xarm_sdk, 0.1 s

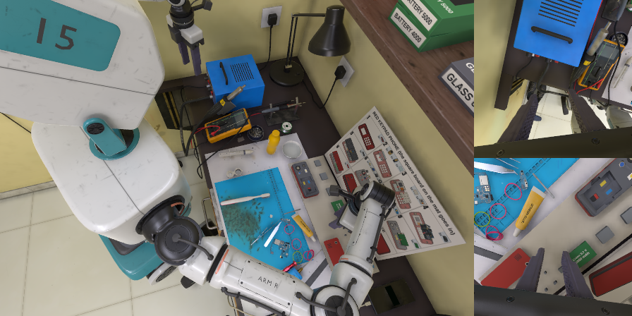R 469 -453 58, -2 1 -100, 97 25 -1, 34. L 423 259 250, 0 0 -100, 0 -100 0, 60. Base. Camera 82 -364 898, 31 33 -89, 75 -66 2
right.set_servo_cartesian([469.4, -452.9, 58.2, -179.3, -0.8, 104.6])
right.set_gripper_position(227)
left.set_servo_cartesian([423.2, 258.9, 249.7, 179.9, 0.0, -0.1])
left.set_gripper_position(399)
base.move(0.0, 0.0, 0.0)

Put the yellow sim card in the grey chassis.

right.set_servo_cartesian([456.7, -502.4, 58.2, -179.3, -1.3, 120.6])
left.set_servo_cartesian([423.2, 258.7, 250.1, 180.0, -0.1, -0.1])
